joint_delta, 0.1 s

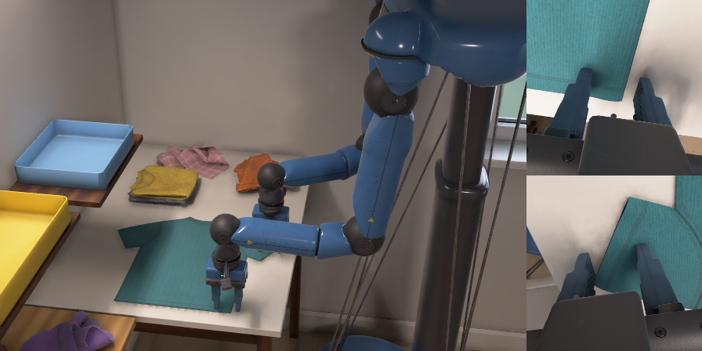R joints -37 -2 99 0 -96 -53, 357 -11 17, 0 0 -100, 100 -1 0, 43. L joints 4 -1 97 0 -96 -94, 429 240 15, 0 1 -100, -100 0 0, 43. Torso joints 722. Base. Camera 139 1630 1232, 12 -85 -51, -99 -15 0

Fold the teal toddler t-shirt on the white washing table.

R500501497500502500500 L500501493500506500500 B500500500
